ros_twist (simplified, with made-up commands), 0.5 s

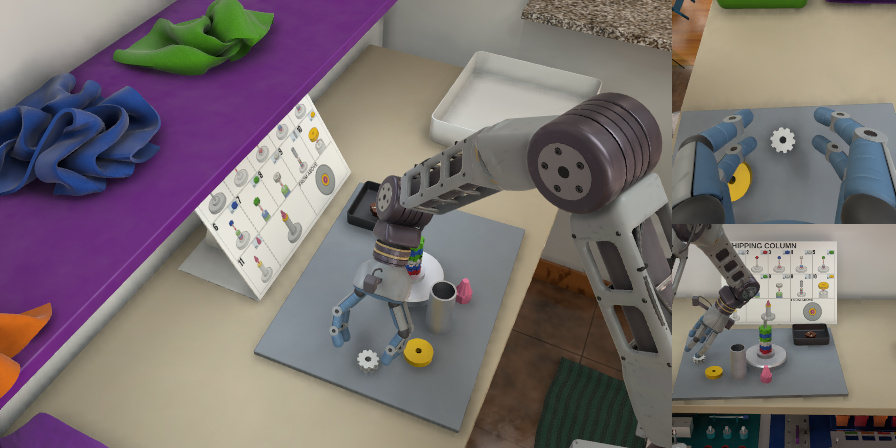R 744 -195 914, 14 59 -79, 97 -24 -1, 67, tips 18 -42 147, 18 42 147, -18 42 147, -18 -42 147. Base. Camera 669 422 1821, 14 -69 -71, -98 -19 -1

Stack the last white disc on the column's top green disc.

twist: {linear: {x: 0.001, y: 0.008, z: -0.021}, angular: {x: 0.00, y: 0.00, z: 0.00}}
gripper: {position: 0.066}
thumb: {thumb_x: 0.000, thumb_y: 0.004, thumb_z: 0.000}
index: {index_x: 0.000, index_y: -0.002, index_z: 0.000}
middle: {middle_x: 0.000, middle_y: 0.000, middle_z: 0.000}
ring: {ring_x: 0.000, ring_y: 0.000, ring_z: 0.000}
cmd_vel: {linear: {x: 0.000, y: 0.000}, angular: {z: 0.000}}
